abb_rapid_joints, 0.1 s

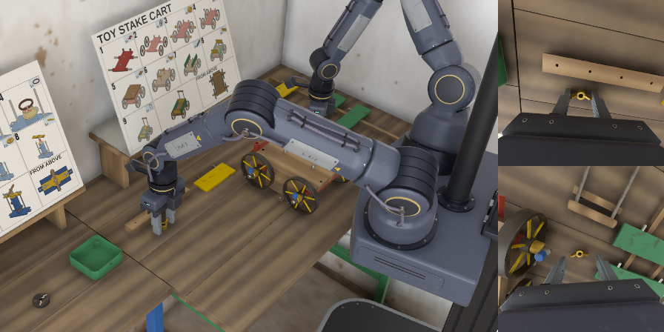R joints 6 43 1 117 -50 27 26, 399 -215 850, 0 0 -100, 26 -97 0, 56. L joints 11 63 -1 69 -26 47 0, 587 281 814, 0 0 -100, -11 -99 -1, 39. Torso joints 575. Base. Camera -66 1248 1967, 32 -70 -64, -89 -45 6
T_ROB_R: MoveAbsJ [5.7,42.8,0.6,116.9,-49.7,27.2,25.6], vmax, fine, tool0;
T_ROB_R: g_MoveTo 55.9;
T_ROB_L: MoveAbsJ [10.5,63.1,-1.3,68.9,-26.2,46.7,0.4], vmax, fine, tool0;
T_ROB_L: g_MoveTo 38.8;
Set_torso [575.2];
Set_base [0.0,0.0,0.0];

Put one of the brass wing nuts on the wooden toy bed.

T_ROB_L: MoveAbsJ [10.2,61.8,-1.2,69.5,-26.0,47.5,0.4], vmax, fine, tool0;
T_ROB_L: g_MoveTo 0.3;
